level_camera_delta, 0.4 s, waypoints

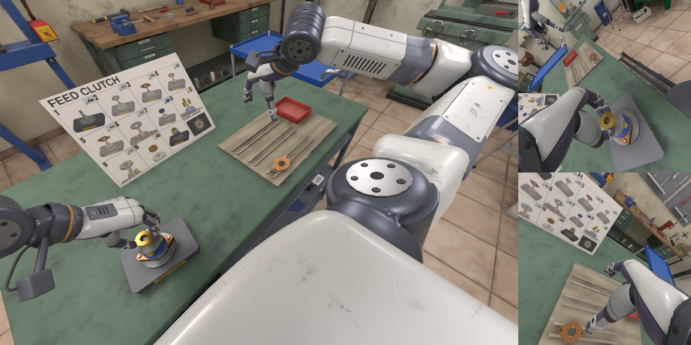R 4 317 488, 0 100 0, -62 0 79, 96, tips 15 -12 123, 23 106 124, 6 106 125, -10 40 66, -21 39 60. L -259 433 160, -1 100 -1, -74 -1 -67, 29, tips 14 -24 124, 24 -68 125, 7 -68 125, -10 -40 58, -21 -40 53. Base. Camera 550, 0 78 62, 100 0 0

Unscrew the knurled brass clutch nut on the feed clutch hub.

R500501501t500500500i499500500m499500500r500500500l500500500 L500500499501445500486t503483496i498510497m500509497r499499498l500499498 B500500500
